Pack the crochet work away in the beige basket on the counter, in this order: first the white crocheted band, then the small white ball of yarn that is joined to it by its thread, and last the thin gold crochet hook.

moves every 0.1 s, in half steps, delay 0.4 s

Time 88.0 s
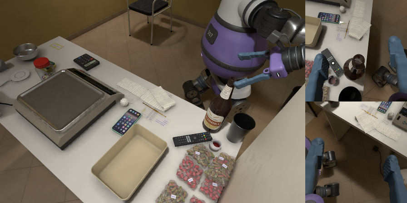C550 R535589496497566425403517519100e536599603 L571597365433563540529472592100e681585368

hold
R500496500 L500496500
R500484500e500484500 L500484500e500484500
R500468500e500468500 L500470500e500468500
R500456500e500458500 L500458500e500460500
R500450500e497452497 L500448500e497456499
R500456500e497460497 L500454500e497462499
R500466500e499468498 L500466500e500468500
R500466500e503466501 L500466500e500464500
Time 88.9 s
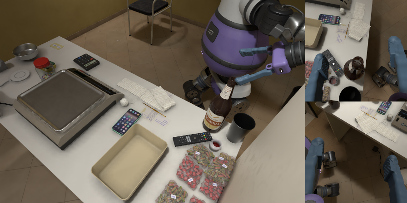C550 R535584496497566425403517519100e536595603 L571592365433563540529472592100e681582368

R500458500e501458502 L500460500e500458500
R500460500e500460500 L500460500e500458500
R500462500e500460500 L500460500e500460500
R500466500e501464502 L500464500e500464500
R500468500e500468500 L500468500e500468500
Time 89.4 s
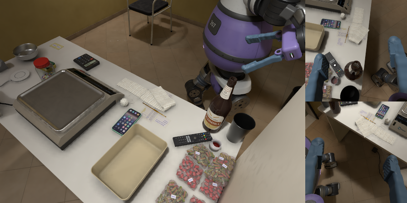C550 R535572496497566425403517519100e535584602 L571580365433563540529472592100e680571367

R500472500e503472501 L500474500e503470501
R500484500e505478503 L500486500e503474503
hold
hold
hold
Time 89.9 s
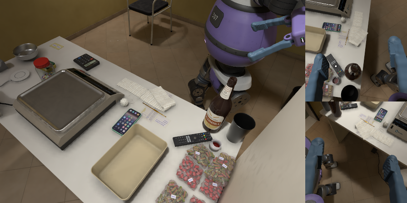C550 R535562496497566425403517519100e535573602 L571570365433563540529472592100e680561367

hold
L485504505497502499464
L468512513495504497500
L442524522492506496500
L420532527491508497500
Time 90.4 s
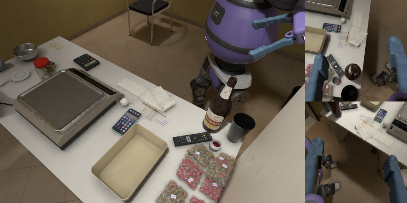C550 R535561496497566425403517519100e536571603 L571569365433563540529472592100e681557368

L412536532488508496500
L408536533488508496500
L406536534488510496500e401504451
R500500500 L406538534486510496500e390516457
L405536532486508496500
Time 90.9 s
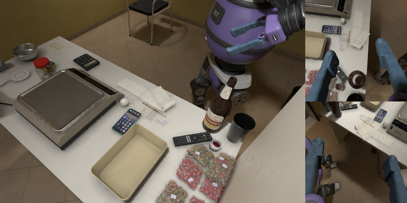C550 R535561496497566425403517519100e536571603 L557575370438568539533477592064e671555360

L408534533488508496500
L408536533488510496500
L407538531486510496500
L407542531486508496500
L409546531488508496500
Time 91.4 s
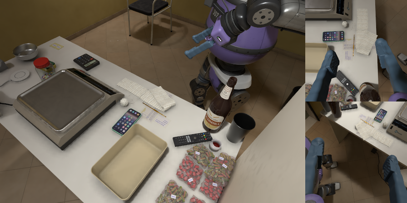C550 R535561496497566425403517519100e536571603 L531585379445575537541486590064e643556348

L413550529488508496500
L414554527489506498500e405518526
L418562526491506497500e411516530
L424568524491506497500
L428574518491504497500
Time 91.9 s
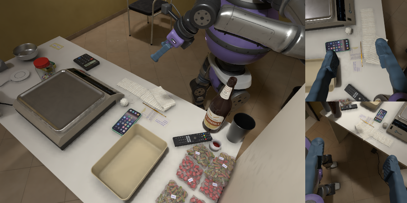C550 R535561496497566425403517519100e536571603 L506597388452581533549494587064e611563347

L434578516492502496500
L441586513494500496500
L448592509495500497500
L452594508495500497500
L456596506497500497500
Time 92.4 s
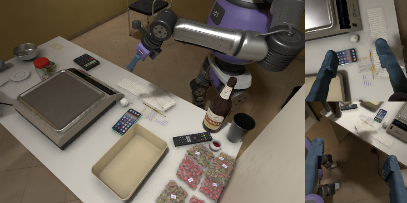C550 R535561496497566425403517519100e536571603 L484615395457586528554499584064e586569355

L460598505497500497500
L465600503
L477600501497498499500
L489596499
L495572497
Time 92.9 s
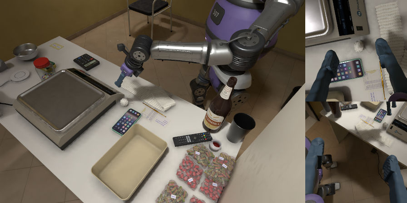C550 R535561496497566425403517519100e536571603 L470641398461588526555499584064e571579368

L499546498
L499520498
hold
L500500500
hold
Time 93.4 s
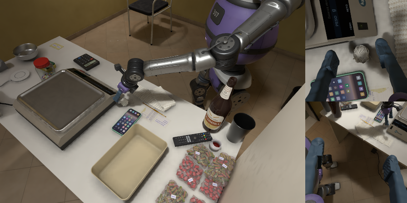C550 R535561496497566425403517519100e536571603 L466665399462589525554499584064e563590382

hold
Le494486496
Le492474494
L499498498e491476497
Le491474499
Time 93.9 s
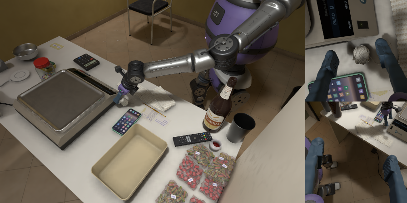C550 R535561496497566425403517519100e536571603 L466666399462589525554500584064e563592384

Le489474499
Le490474501
Le491476503
L497498499e489476506
Le493486504
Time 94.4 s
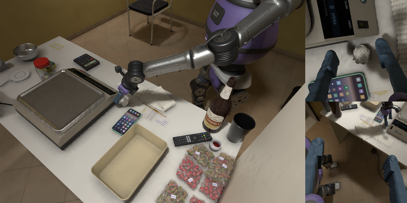C550 R535561496497566425403517519100e536571603 L466667399462589525554500584064e561586383

hold
hold
L503512501500500500492
L504528501
L505548503
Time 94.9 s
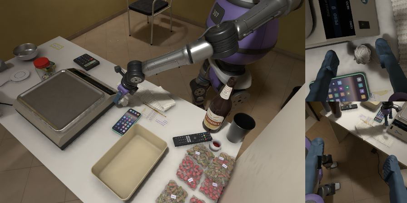C550 R535561496497566425403517519100e536571603 L466666399462589525554500584064e558580384

L505560503
L503552503
L503534501
L502516499
hold
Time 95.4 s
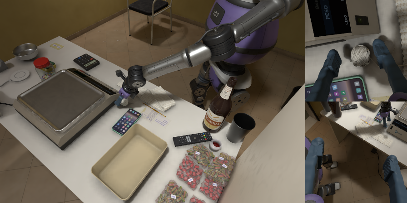C550 R535561496497566425403517519100e536571603 L467674399462589525554499584056e558585386

L500508500500500500472
hold
hold
hold
hold
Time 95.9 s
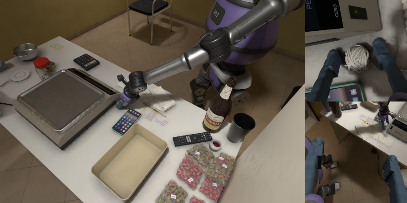C550 R536561496497566425403517519100e536571603 L467680399462589525554500584056e557591392

hold
hold
hold
hold
L503508501
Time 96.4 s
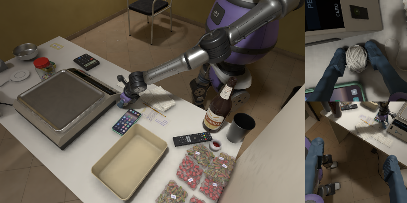C550 R536561496497566425403517519100e536571603 L467680399462589524554500584031e557591392

L503500501
L503488501
L501464502
L500438500
L501436497
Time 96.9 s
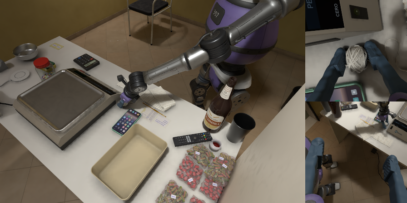C550 R536561496497566425403517519100e536571603 L467680399461589524554500584030e557591392

L502454499
L500474500
hold
hold
hold
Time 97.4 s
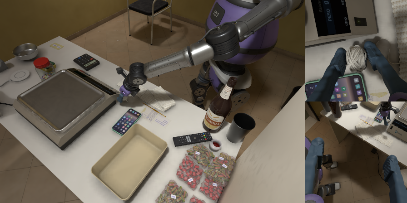C550 R536561496497566425403517519100e536571603 L467668399461589524554500584029e559582383

hold
L510500492500496500500
L523500482500490500500
L545498464499480498500e526462453
L561498450499472498500e535444446
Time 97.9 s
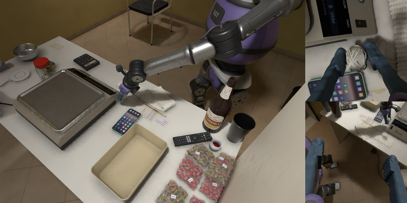C550 R535561496497566425403517519100e536571603 L467666399462589525554500584029e559579381

L571498442500468500500e542446444
L577500440499468498500e553460444
L579500440501468497500e563480443
L575500441501466497500e571496447
L574514443499466498500e574518452
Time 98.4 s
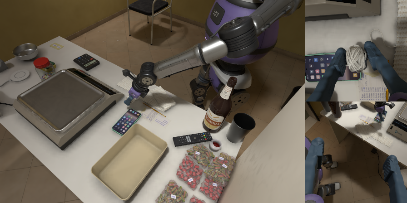C550 R535561496497566425403517519100e536571603 L478665390458589517539500592029e565571372

L565530449500470500500
L542554467500482500500
L516566484
L503558497499498498500
L500534500500498500525
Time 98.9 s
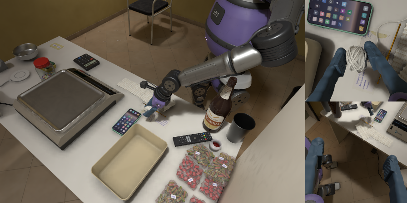C550 R536561496497566425403517519100e536571603 L500667374456590504508500600029e583567357

L500514500
hold
hold
L500508500
hold
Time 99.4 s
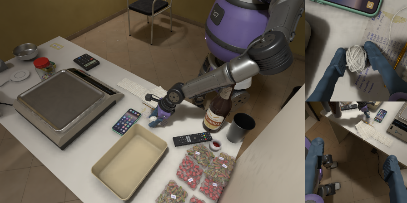C550 R535561496497566425403517519100e536571602 L503679371455590501502500600034e584574358

hold
hold
L501492497
L501470497
L497438503497502499500e515462487
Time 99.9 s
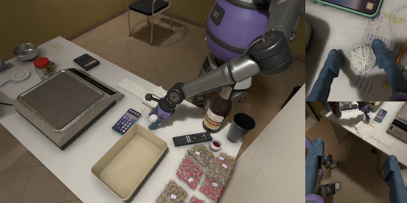C550 R536561496497566425403517519100e536571603 L503679372455589502502499600054e584575358

L494414513497504499490e518454483
L483426544500514500500e501462496
L472456575499524498500
L462480593499528498500
L462498601499530498500
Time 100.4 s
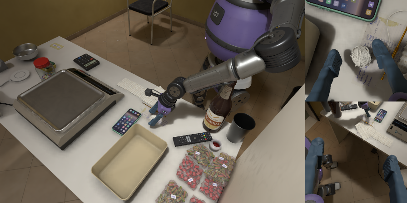C550 R535561496497566425403517519100e536571603 L503670372456590501503500600054e586570356

L462502601499532498500e438504542
L461500602499532498500
L461502602499532498500
L463512597499530498500
L472542575499524498500
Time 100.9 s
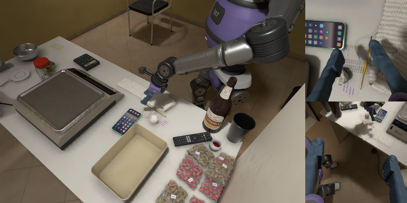C550 R535561496497566425403517519100e536571603 L494661394459590511527501596044e579566360

L481566549500516500500
L491564524
L500544506
L501522497
L499506498500500500500
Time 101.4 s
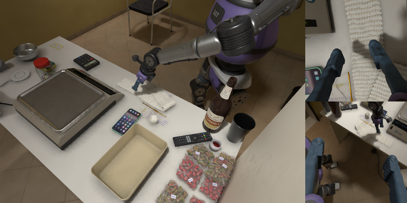C550 R535561496497566425403517519100e536571603 L485668419465591520552501586044e563571374

hold
hold
hold
L503502503
L504504507
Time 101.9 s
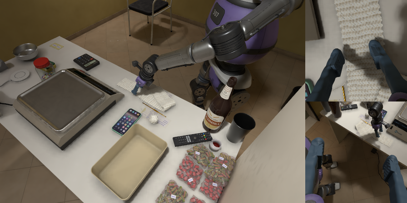C550 R535561496497566425403517519100e536571603 L484676421465591521553501585044e561579379

L505504509
L505506509
L504508505
L503510501
L499512498
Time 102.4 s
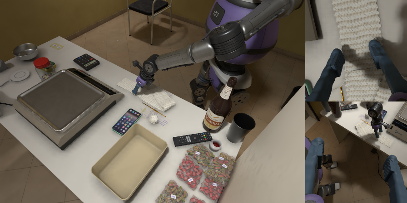C550 R535561496497566425403517519100e536571603 L485676422465591521553501585044e561579379

L499512498
L500510500
L500514500
L500500500
hold
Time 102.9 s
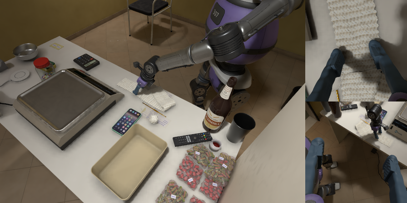C550 R535561496497566425403517519100e536571603 L485679422465591521553501585044e561580380

hold
hold
hold
hold
L500502500500500500490
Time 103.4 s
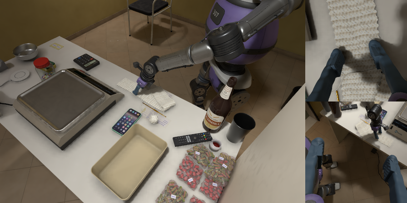C550 R535561496497566425403517519100e536571603 L485679422465591521553500585044e561580380

L500502500500500500490
L500502500500500500490
L500502500500500500490
L500502500500500500490
L500500500500500500490
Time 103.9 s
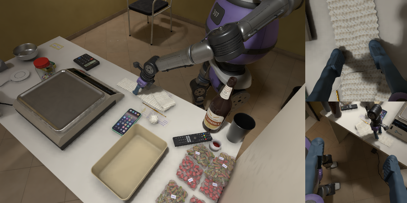C550 R535561496497566425403517519100e536571603 L485679422465591521553501585044e561580380

L499500498500500500490
L499500498500500500490
L500500500500500500492
L500500500500500500493
hold
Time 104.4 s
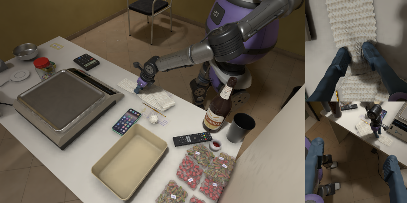C550 R535561496497566425403517519100e536571603 L485679422465591521553500585019e561580380

hold
hold
L500500500500500500490
hold
hold
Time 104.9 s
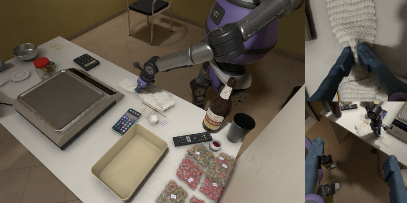C550 R535561496497566425403517519100e536571603 L485679422465591521553500585006e561581380

hold
hold
hold
hold
hold
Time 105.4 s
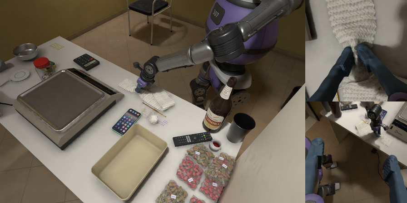C550 R535561496497566425403517519100e536571603 L485679422465591521553500585004e561581380

hold
L500484500
L502464499
L503434497
L506410494500498500500
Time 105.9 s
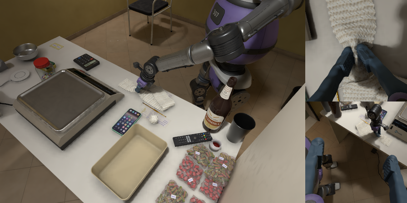C550 R535561496497566425403517519100e536571603 L485679422465591521553500585004e561581380

L509396490503496501500
L511394490503496501500
L511394488503496501500e528440465
Re500500500 L511394488503494501500e528440471
L511394490503492501500
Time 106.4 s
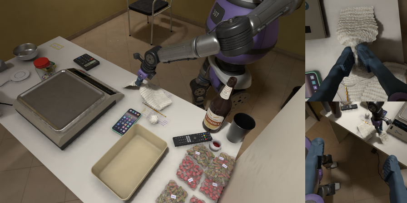C550 R535561496497566425403517519100e536571603 L486662421464591521552501585004e563572374

L511394490500488500500
L511396488500486500500
L510396486500486500500
L510396486500484500500e526452489
L511396488500484500500e527452491
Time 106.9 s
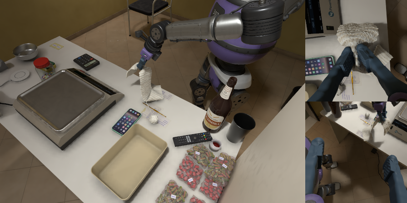C550 R535561496497566425403517519100e536571603 L490633418461590521547500588004e572556364

L511394488500484500500e523458494
L510394486502484499500e522460497
L510396480502482499500
L509400472500478500500
L505410452500474500500
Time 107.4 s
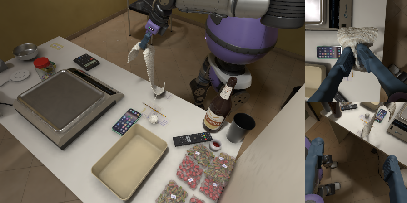C550 R535561496497566425403517519100e536571603 L493603414457589515533500594004e580543360

L500424430500470500500
L493450410500466500500
L489472398498464501500e521492493
L485488393498466501500e516498492
L485496393498466501500e511502494
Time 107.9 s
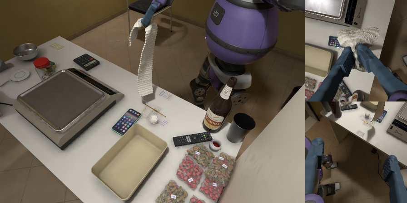C550 R535561496497566425403517519100e536571603 L495576405455589506513500599004e586534359

L486502391500466500500e505502496
L484500391500466500500
L485500393498464501500
L485502393498464501500
L485500393498466501500
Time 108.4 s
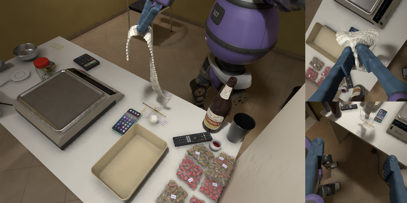C550 R535561496497566425403517519100e536571603 L492571376456589491480500598004e591532357

L487498393498466501500
L486498395498468501500
L486498403498470501500
L488500428498476501500
L491500454498484501500
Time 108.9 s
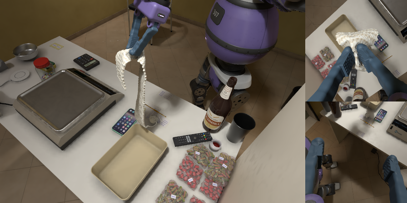C550 R535561496497566425403517519100e536571603 L488571346461589478449500586004e589534357

L495498479
hold
hold
hold
hold
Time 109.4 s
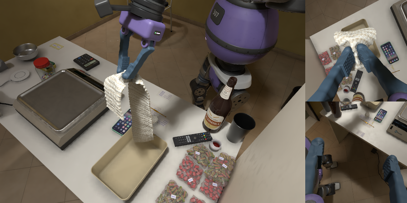C550 R535561496497566425403517519100e536571603 L486571326467589469432500573004e581535362

L500500500500498500500
hold
L501502502
L503518503
L507538502
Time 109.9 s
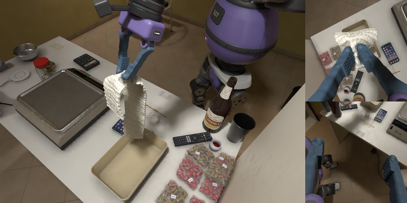C550 R535561496497566425403517519100e536571603 L485571326467589469432500573004e580535362

L514566504e526516478
L519590506
L518604504
L511608501499500503500
L496604487496500506500
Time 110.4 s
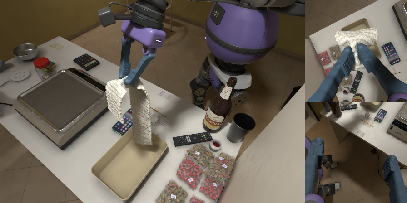C550 R535561496497566425403517519100e536571603 L487576326467589469431500573004e582536361

L482600472494500508500
L473598463492500509500
L469596458491500510500
L467594458489500512500
L467594458489500512500
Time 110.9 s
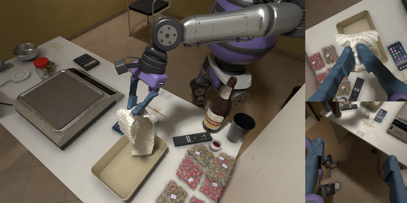C550 R535561496497566425403517519100e536571603 L488605325465587467431500573004e587546355

L471594463491500510500
L475594470494500506500
L491590492
L509586514501498497500
L522580526506498494500
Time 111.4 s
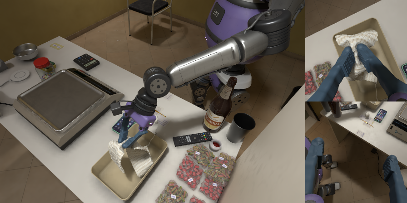C550 R535561496497566425403517519100e536571603 L480632314457581460432500573004e577560360

L527578535509500490500
L527578537509500490500
L525576536508500491500
L520560527506500494500
L515540518504500494536
